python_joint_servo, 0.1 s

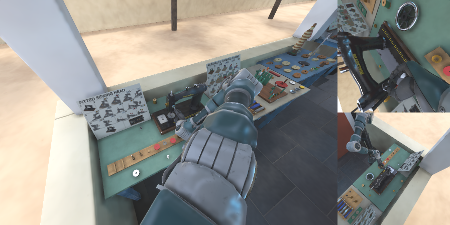R joints -10 84 -54 113 -17 -72 -76, 332 -533 184, 85 -53 0, -26 -43 -86, 22, tips 14 28 124, 24 65 125, 6 65 125, -10 42 59, -22 40 54. Torso joints 840. Base. Head -57 50. Camera 93 -71 797, 35 -53 -77, -84 -55 0
arm.servo_j([-0.171, 1.463, -0.937, 1.967, -0.299, -1.263, -1.334])
arm.gripper.move(0.022)
arm.move_thumb(0.014, 0.028, 0.124)
arm.move_index(0.024, 0.065, 0.125)
arm.move_middle(0.006, 0.065, 0.125)
arm.move_ring(-0.010, 0.042, 0.059)
arm.move_little(-0.022, 0.040, 0.054)
torso.move(0.840)
base.move(0.000, 0.000, 0.000)
head.move(-0.990, 0.875)

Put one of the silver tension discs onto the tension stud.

arm.servo_j([-0.165, 1.462, -0.932, 1.960, -0.294, -1.254, -1.342])
arm.gripper.move(0.007)
arm.move_thumb(0.014, 0.033, 0.123)
arm.move_index(0.023, 0.062, 0.124)
arm.move_middle(0.006, 0.063, 0.125)
